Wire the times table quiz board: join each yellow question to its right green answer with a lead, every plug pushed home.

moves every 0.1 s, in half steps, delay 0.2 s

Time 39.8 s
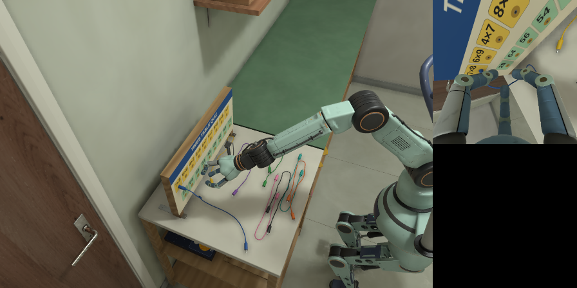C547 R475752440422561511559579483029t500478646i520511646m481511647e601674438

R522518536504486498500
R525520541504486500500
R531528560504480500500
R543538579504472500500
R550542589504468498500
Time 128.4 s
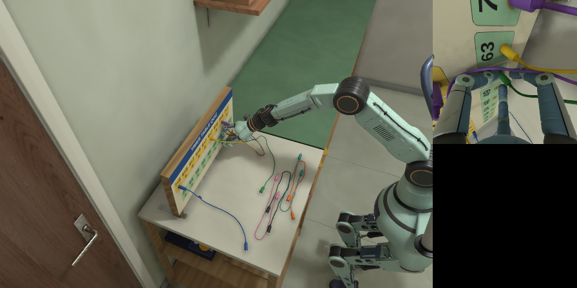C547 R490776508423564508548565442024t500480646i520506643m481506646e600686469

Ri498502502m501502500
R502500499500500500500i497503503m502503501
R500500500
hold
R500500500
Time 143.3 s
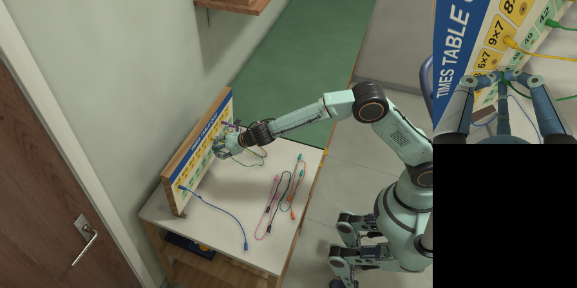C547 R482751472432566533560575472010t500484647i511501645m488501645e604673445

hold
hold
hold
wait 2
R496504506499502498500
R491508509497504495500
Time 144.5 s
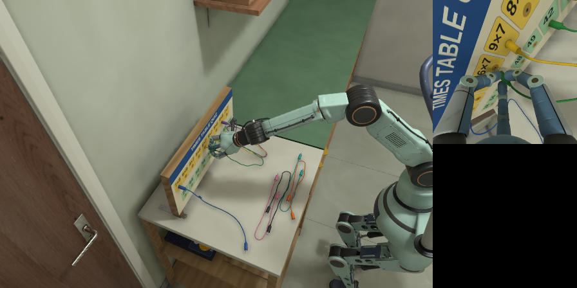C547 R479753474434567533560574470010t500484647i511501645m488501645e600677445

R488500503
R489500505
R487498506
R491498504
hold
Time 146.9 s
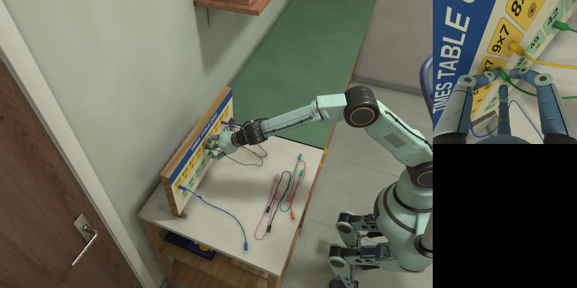C547 R478753474433566533559575471025t500480647i519507644m481508645e599678446

hold
Ri492497501m508497501
Ri488494496m513494496
Ri487493495m514493494
Ri486492493m512493494
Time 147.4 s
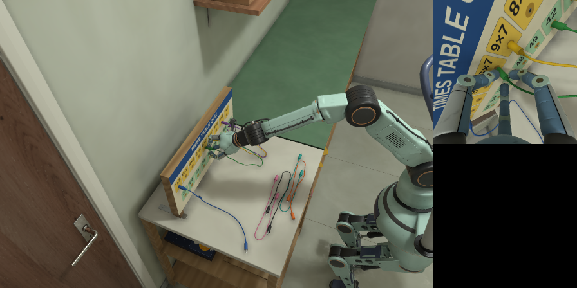C547 R478753474433566534559575471019t500481647i514508647m486508647e599677445

Ri486493492m514492492
Ri485494491m515493490
Rm515495490
R498498501m515495491
hold
Rt500501500
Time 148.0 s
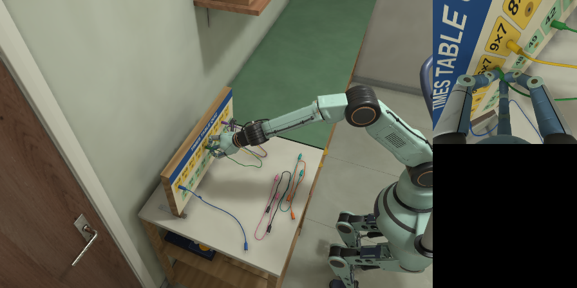C547 R478753474433566533559575471008t500481647i508502644m492502644e599677445

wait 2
R491496504
R483494506
R478494509
R475496512t500499500
R469498515
R466500517i487491493m511492493
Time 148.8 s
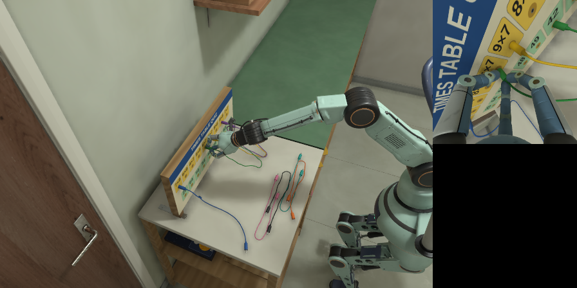C547 R477752474433567533560575470011t500481646i509507645m493507644e598679445

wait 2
Ri487487492
hold
R480502510t500497500i505498500m493498501
R491502504i512499501m485500502
R504502498i513498502m483499503
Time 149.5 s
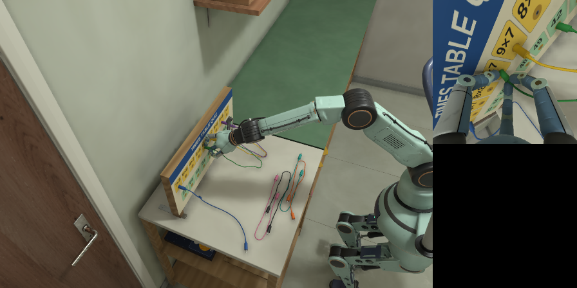C547 R475752475434567533560574470017t500481646i509513645m493512645e597681446

R507502497t500497501i513497502m483499503
Rt500497501i503499501m496500501
R504500498t500499500i498500500m503500500
R507498497
R518488491t500501500
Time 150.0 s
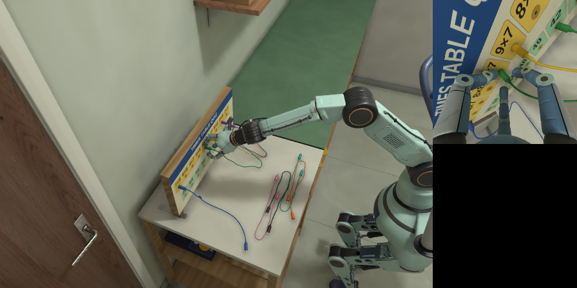C547 R476752475433566534559575471033t500478647i523511647m476511647e598679446

R532476483
R550466469500496500500i499500500
R559468460503490501500
R546488453504478500500
R526512452506468499500
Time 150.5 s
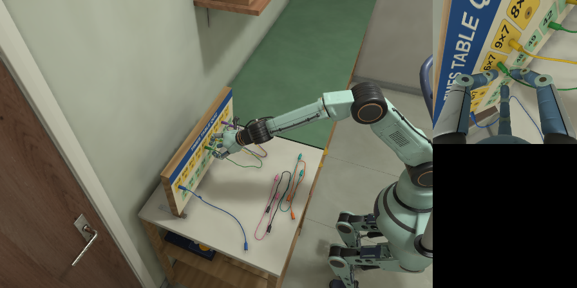C547 R483748471432566533559575471029t500478647i520511647m480511647e604672444

R513524454505462502500
R511526455504460503500
R514524455503462501500
R513524454503462501500
R513526454501462502500
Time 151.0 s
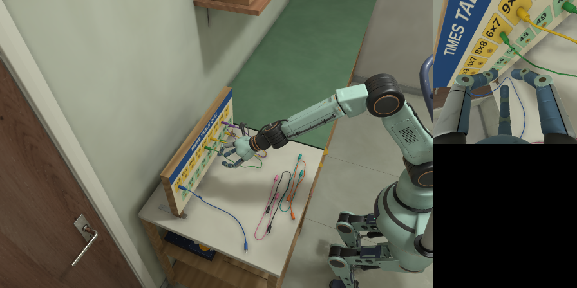C547 R490749458424563515563577493028t500478647i519511647m481511647e612665444

R513528454500462500500
R514526455498462501500
R514524455498460501500
R511524455497460499500
R511524455497462499500
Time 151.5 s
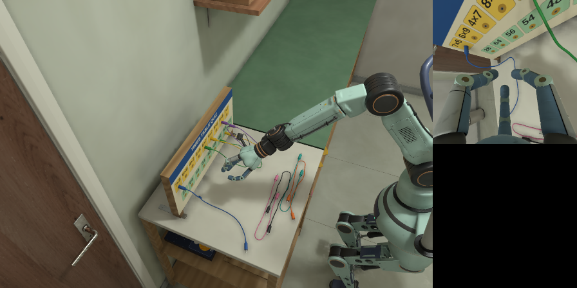C547 R494756445423563489561578517028t500478647i519511647m481511647e612666445

R510524457496462500500
R510522457496462500500
R510524457496460497500
R509522458496460497500
R509522458496462497500
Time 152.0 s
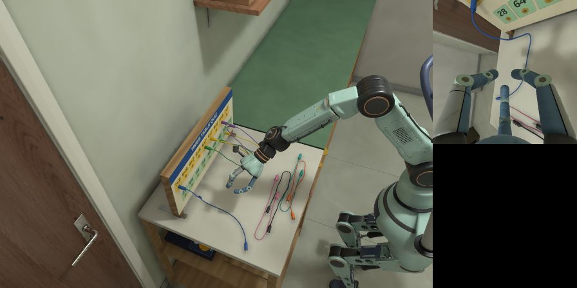C547 R497762432432562460551578536028t500478647i519511647m481511647e607670447

R508522461497462499500
R508520461497462499500
R508520461497462499500
R507522459497462499500
R507522459499462498500
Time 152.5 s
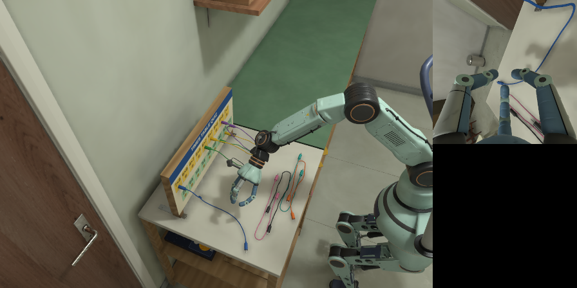C547 R500768420452562438537578550028t500478647i519511647m481511647e599678449

R507520459499462498500
R508520461500462500500
R508520461502462499500
R506520462504462498500
R504530462503468501500
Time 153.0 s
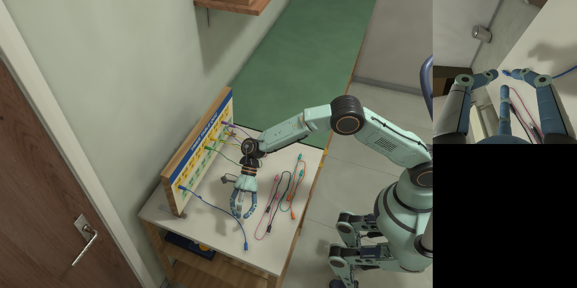C547 R503774408478562425517578560028t500478647i519511647m481511647e590690447

R504540467503476501500
R504538476
R500530487500496500500
R500518496
R499506498
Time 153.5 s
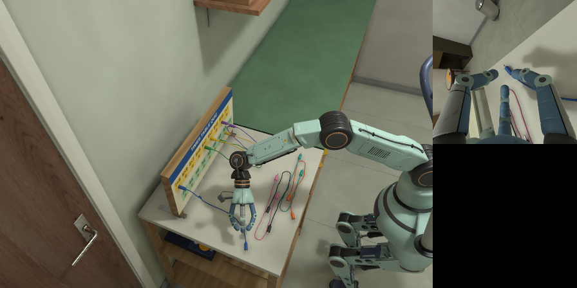C547 R505782399498565424502576565028t500478647i519511647m481511647e583702443

hold
hold
R503506492
R505512482
R508518471
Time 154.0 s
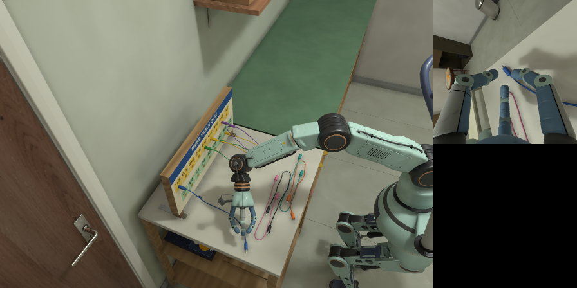C547 R505785398498564424501576564028t500478647i519511647m481511647e582703443

R510522466
R508526470
R505528478
R503524488
R500518496
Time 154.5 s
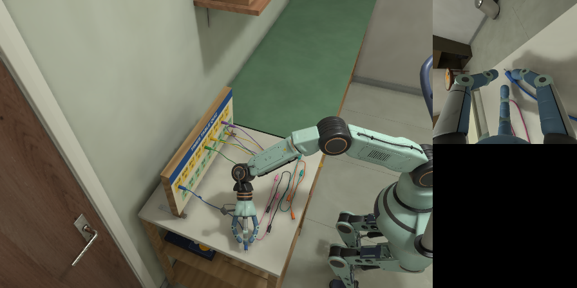C547 R507790391498564424501576564028t500478647i519511647m481511647e582704440

R499514498
R500514500
hold
hold
Ri500503501m500504501
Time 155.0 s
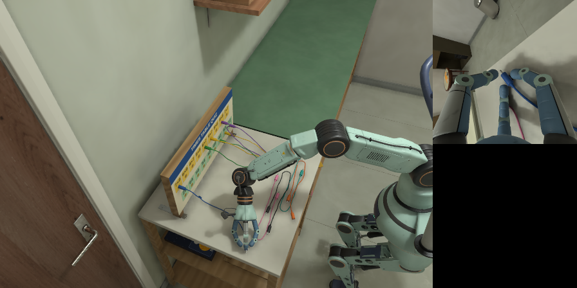C547 R507794390498564424501577564026t500478647i519508646m481508646e580706439

Ri500504501
Rt500506500i491498501m509498501
Ri486495496m514495496
Rt500505500i488496496m512496496
Ri495500498m506500498
Ri496502499
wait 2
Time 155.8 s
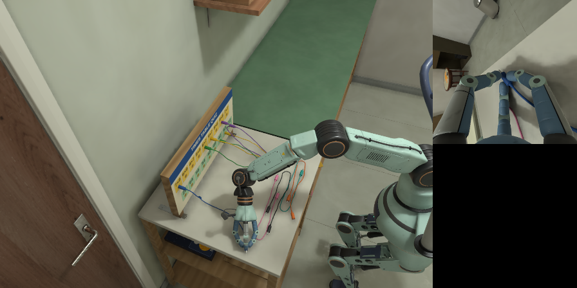C547 R507795389498564424501576564012t500484647i512505646m488505646e580707439

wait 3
Ri484493490m516493490
hold
hold
Ri485497493m514498493
Ri485498493m514499494
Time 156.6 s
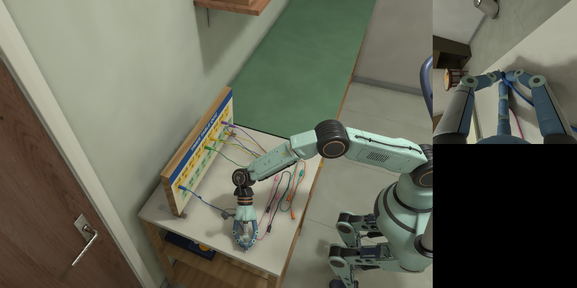C547 R507795390498564424501576564010t500484647i512502644m489502644e580707439

Rt500501500
hold
hold
hold
R500480500500502500500
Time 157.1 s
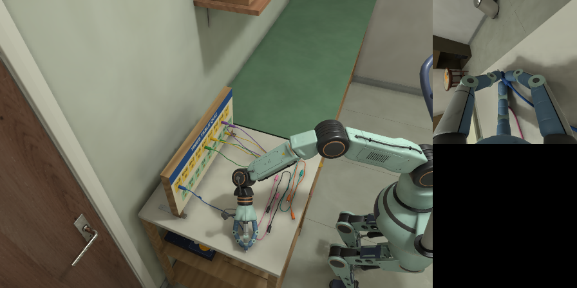C547 R507795390498564424501576564010t500484647i512502644m488502644e580707439

R499460503500504500500
R495458513501514497500
R490466525503524496500
R489476532503532496500
R488486535505536496500
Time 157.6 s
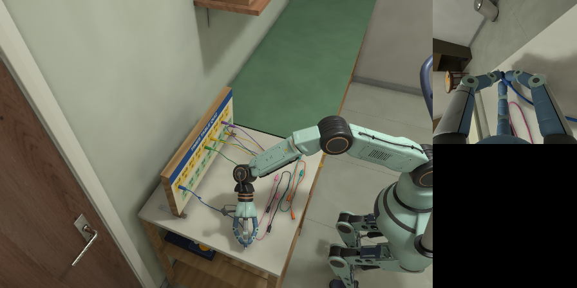C547 R507789391495565424505576565010t500485647i512502644m488502644e583701439

R486490536505538496500
R488490535505536496500
R488490535505536496500
R486488536505536497500
R486490536504536498500
